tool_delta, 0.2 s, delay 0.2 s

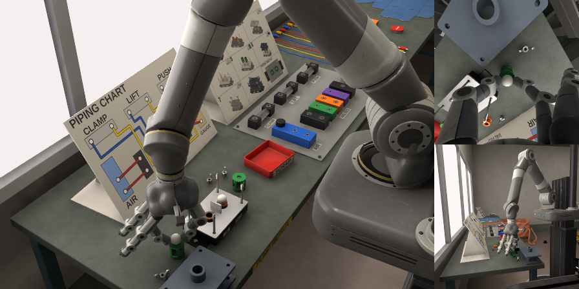R -97 826 757, 0 100 0, -98 0 -19, 21, tips 0 -22 176, 30 117 164, 0 22 178, -30 117 164. Camera 1671, 0 60 80, 100 0 0

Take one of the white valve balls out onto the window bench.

R500500502500500500498t500500499i500500500m500499500r500501500
